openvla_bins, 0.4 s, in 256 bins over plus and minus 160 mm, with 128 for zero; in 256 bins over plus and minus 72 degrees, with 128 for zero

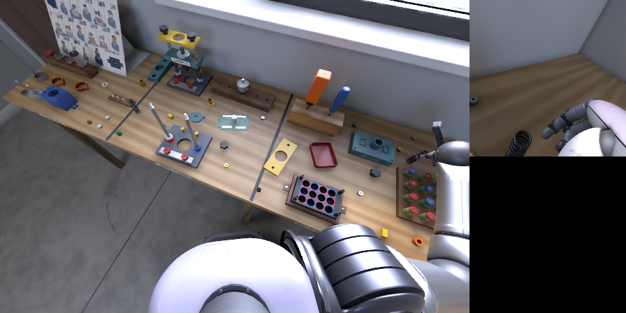R 640 6 610, 6 5 100, 99 12 -7, 23, tips 13 15 104, 13 64 105, 5 37 63, -8 34 56. Base. Head -6 63. Camera 616, 0 -46 -89

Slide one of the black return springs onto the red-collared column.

129 130 154 128 128 128 72 128 128 128 128 128 128 128 128 128 128 128 128 128 128 128 128 128
